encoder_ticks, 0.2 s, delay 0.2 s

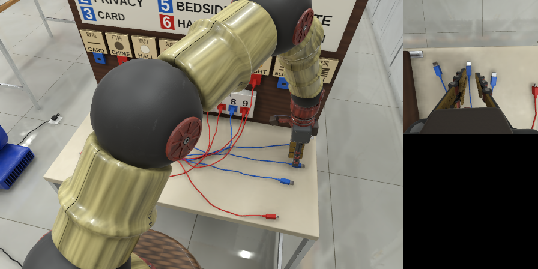R joints 32 41 32 71 -11 33 70, 583 -382 52, -1 -12 -99, -100 5 1, 24. Torso joints 313. Camera -42 -175 820, 66 12 -74, 17 -99 -1
2414,2513,2412,2855,1918,2427,2843,24,313

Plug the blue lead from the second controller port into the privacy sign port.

2405,2518,2419,2849,1881,2413,2888,24,313
